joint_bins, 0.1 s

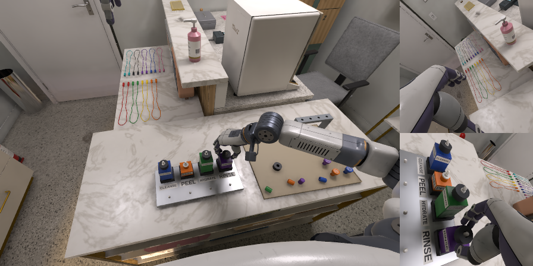R joints 38 60 -61 115 62 -48 -2, 465 -190 108, 0 -1 -100, 62 78 -1, 37, tips 14 21 124, 24 72 125, 6 73 125, -10 41 60, -22 40 54. L joints 106 21 -65 78 66 -102 51, 620 81 560, 0 0 -100, -100 0 0, 96, tips 15 12 123, 21 -106 124, 4 -106 125, -13 -107 122, -28 -104 102. Torso joints 802. Base. Camera 125 -15 689, 62 -13 -77, -20 -98 0

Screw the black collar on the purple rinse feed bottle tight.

135 123 125 116 157 116 80 99 128 128 128 128 128 128 128 128 128 128 128 128 128 127 127 128 128 128 128 128 128 128 255 128 128 128 128 128 128 128 128 128 128 128 128 128 128 128 128 128 128 128
